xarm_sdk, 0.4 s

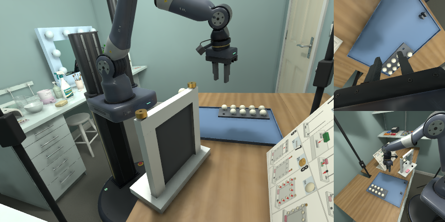R 513 219 252, -5 15 -99, -98 16 7, 38. Base. Camera 843 -413 454, -66 62 -43, 72 68 -12
arm.set_servo_cartesian([513.5, 219.5, 251.6, 175.9, 8.0, -99.7])
arm.set_gripper_position(296)
base.move(0.0, 0.0, 0.0)

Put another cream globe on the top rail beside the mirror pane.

arm.set_servo_cartesian([512.5, 301.5, 199.6, 177.2, -0.4, -103.4])
base.move(0.1, 0.0, 0.0)
